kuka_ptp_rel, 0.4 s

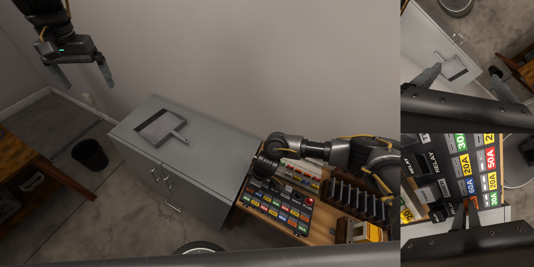R joints 54 37 -92 96 -67 -30 87, 411 -255 44, -1 0 -100, -83 55 1, 8. L joints 132 28 -129 93 -72 36 148, 553 288 508, 0 0 -100, 0 100 0, 110. Torso joints 917. Base. Camera 126 -4 806, 61 -3 -79, -5 -100 0

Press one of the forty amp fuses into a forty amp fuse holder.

R: PTP_REL {A1 0.00, A2 -0.01, A3 0.00, A4 -0.15, A5 0.06, A6 0.09, A7 -0.14}
R: GRIP(17.6)
L: PTP_REL {A1 -0.08, A2 -0.12, A3 -0.03, A4 -0.18, A5 0.01, A6 0.05, A7 -0.06}
